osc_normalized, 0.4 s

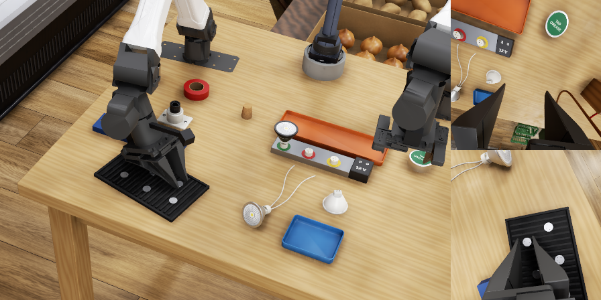R 499 -193 20, 13 40 -91, 94 -33 -1, 25. L 389 216 125, 7 -2 -100, 1 100 -2, 75. Camera 1507 140 1054, -72 -18 -67, -28 96 6

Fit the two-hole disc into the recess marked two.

[0.011, -0.003, 0.000, 0.009, -0.012, -0.005, 0.57, 0.000, 0.000, 0.000, 0.000, 0.000, 0.000, -1.00]
